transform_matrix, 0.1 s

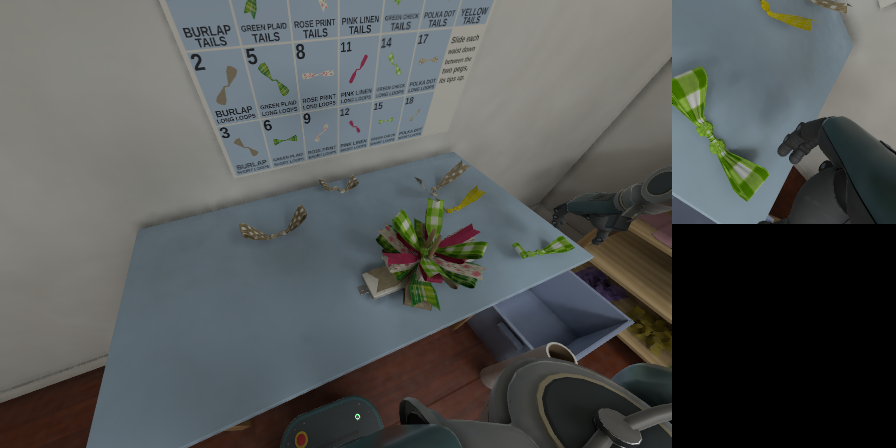R 304 -746 940, -18 -35 -92, 97 7 -22, 67, tips 15 6 124, 24 87 125, 6 88 125, -10 40 66, -21 40 59. Base. Head -17 49. Camera 126 -31 1408, 63 -19 -75, -30 -96 0
matrix: -0.140 0.973 -0.183 0.304 0.933 0.068 -0.353 -0.746 -0.331 -0.220 -0.918 0.940; gripper: 0.067; thumb: 0.015 0.006 0.124; index: 0.024 0.087 0.125; middle: 0.006 0.088 0.125; ring: -0.010 0.040 0.066; little: -0.021 0.040 0.059
base: 0.000 0.000 0.000
head: -0.301 0.850

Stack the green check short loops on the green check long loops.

matrix: -0.145 0.973 -0.182 0.303 0.931 0.072 -0.357 -0.752 -0.335 -0.221 -0.916 0.928; gripper: 0.066; thumb: 0.015 0.005 0.124; little: -0.021 0.040 0.058
